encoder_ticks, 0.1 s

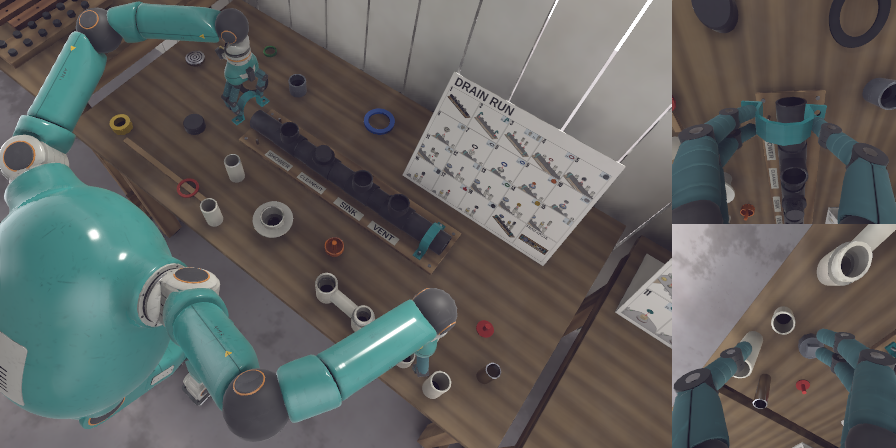R joints 82 141 -66 96 124 -79 -63, 326 -617 132, 1 -1 -100, 70 71 0, 72, tips 0 -45 146, 12 44 146, -12 44 146. L joints 139 51 -86 80 -72 93 53, 585 78 127, 0 0 -100, 100 -10 0, 59, tips 0 38 145, 12 -38 147, -12 -38 147. Torso joints 251. Base. Camera 54 -629 1101, 36 28 -89, 62 -78 1
2983,3647,1295,3142,3464,1150,1326,72,0,-45,146,12,44,146,-12,44,146,3633,2629,1073,2957,1229,3102,2651,59,0,38,145,12,-38,147,-12,-38,147,251,0,0,2048

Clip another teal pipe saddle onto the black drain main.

2984,3648,1295,3143,3465,1150,1326,72,0,-45,146,12,44,147,-12,44,146,3639,2559,1072,2884,1228,3099,2705,44,0,24,143,12,-26,145,-12,-27,145,251,0,0,2048
